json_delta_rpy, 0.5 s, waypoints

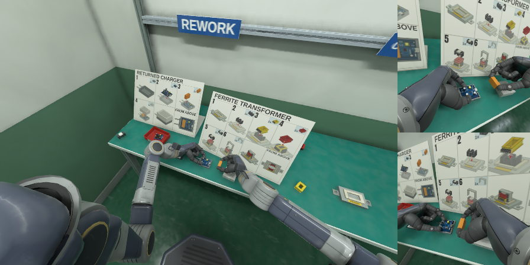R 457 1 55, 17 75 -64, 98 -22 0, 14, tips 15 27 124, 16 67 125, 7 45 63, -10 43 56, -22 42 51. L 478 94 26, -13 -73 -67, -98 19 -2, 11, tips 16 -28 125, 15 -64 125, 7 -44 68, -10 -41 60, -22 -40 55. Base. Head 14 48. Camera 109 19 642, 65 16 -75, 24 -97 0

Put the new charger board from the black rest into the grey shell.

{"right": {"position": {"x": -0.3, "y": 0.1, "z": 0.2}, "grip": 0.00, "thumb": {"thumb_x": 1.1, "thumb_y": 10.1, "thumb_z": -2.2}, "index": {"index_x": 0.8, "index_y": -9.6, "index_z": -2.4}, "middle": {"middle_x": 0.0, "middle_y": 0.0, "middle_z": -0.1}, "ring": {"ring_x": -0.1, "ring_y": 0.2, "ring_z": -0.1}, "little": {"little_x": 0.4, "little_y": 0.0, "little_z": -0.1}}, "left": {"position": {"x": 0.3, "y": -1.4, "z": -1.9}, "rotation": {"roll": 5.1, "pitch": -1.0, "yaw": -0.1}, "grip": 0.00, "thumb": {"thumb_x": -1.1, "thumb_y": -4.0, "thumb_z": -1.0}, "index": {"index_x": 0.4, "index_y": 4.7, "index_z": -1.0}, "middle": {"middle_x": -0.1, "middle_y": -0.1, "middle_z": 0.2}, "ring": {"ring_x": 0.3, "ring_y": 0.3, "ring_z": -0.5}, "little": {"little_x": 0.7, "little_y": 0.6, "little_z": -0.6}}, "base": {"forward": 0.1, "left": 0.1, "turn_left": 0.0}, "head": {"pan": -0.1, "tilt": 0.0}}
